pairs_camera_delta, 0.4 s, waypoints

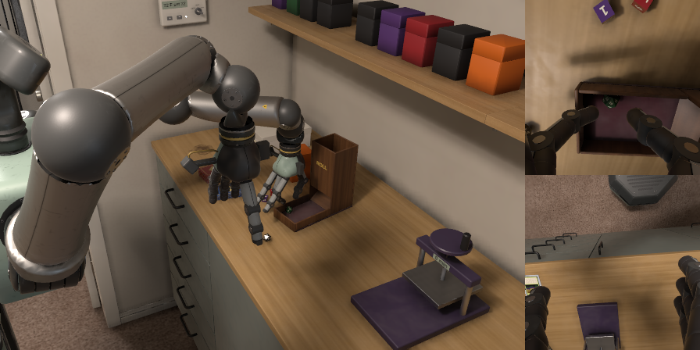R -42 68 897, 0 87 50, -44 -45 78, 126, tips 0 -75 145, 23 74 147, 0 74 147, -23 74 147. L 78 63 1450, 1 86 51, 82 -31 49, 28, tips 0 24 145, 23 -100 132, 0 -22 146, -23 -99 132. Camera 1724, 0 -86 -50

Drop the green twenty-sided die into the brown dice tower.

R: position x=+0 y=+0 z=+0 rotation rx=+0.0 ry=+0.0 rz=+0.0 index index_x=+0 index_y=+0 index_z=+0 | L: position x=+1 y=+29 z=+17 rotation rx=+0.0 ry=+0.0 rz=+0.0 grip=+2 thumb thumb_x=+0 thumb_y=+1 thumb_z=+0 index index_x=+0 index_y=-2 index_z=-2 middle middle_x=+0 middle_y=-1 middle_z=+0 ring ring_x=+0 ring_y=-4 ring_z=-3
